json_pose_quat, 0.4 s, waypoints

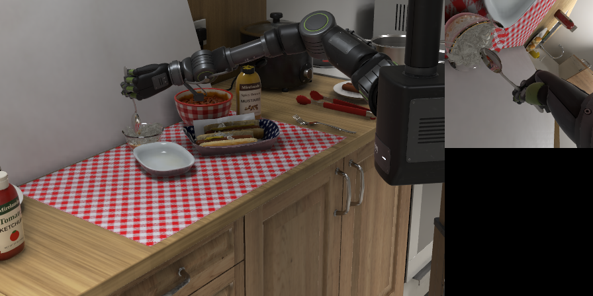R 649 -496 163, 74 -66 -12, 64 75 -18, 0, tips 18 50 111, 27 58 112, 7 51 114, -12 48 55, -26 45 51. Camera 566 1370 712, -8 -93 -36, -100 10 -2
{"arm": {"position": [0.649, -0.496, 0.163], "rotation": [0.597, 0.200, 0.719, -0.293], "gripper": 0.000, "thumb": [0.018, 0.050, 0.111], "index": [0.027, 0.058, 0.112], "middle": [0.007, 0.051, 0.114], "ring": [-0.012, 0.048, 0.055], "little": [-0.026, 0.045, 0.051]}}

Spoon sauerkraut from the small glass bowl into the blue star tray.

{"arm": {"position": [0.651, -0.493, 0.141], "rotation": [0.599, 0.198, 0.719, -0.291], "thumb": [0.019, 0.065, 0.104], "index": [0.024, 0.047, 0.109], "middle": [0.005, 0.042, 0.110], "ring": [-0.013, 0.048, 0.056]}}
